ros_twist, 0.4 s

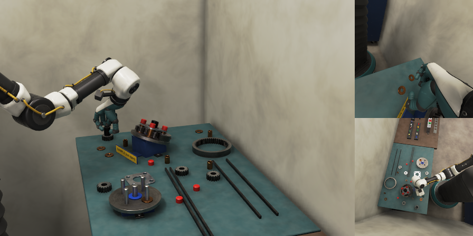R 523 -140 936, 0 -3 -100, 0 100 -3, 21, tips 17 22 107, 17 72 108, 6 44 74, -10 40 66, -21 40 59. Base. Camera -375 -1302 1491, 69 64 -33, 68 -74 -1

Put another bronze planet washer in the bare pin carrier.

twist: {linear: {x: -0.003, y: -0.006, z: 0.002}, angular: {x: 0.01, y: 0.00, z: 0.00}}
gripper: {position: 0.021}
thumb: {thumb_x: 0.000, thumb_y: 0.000, thumb_z: 0.000}
index: {index_x: 0.000, index_y: 0.000, index_z: 0.000}
middle: {middle_x: 0.000, middle_y: 0.000, middle_z: 0.000}
ring: {ring_x: 0.000, ring_y: 0.000, ring_z: 0.000}
little: {little_x: 0.000, little_y: 0.000, little_z: 0.000}
cmd_vel: {linear: {x: -0.001, y: -0.001}, angular: {z: -0.001}}
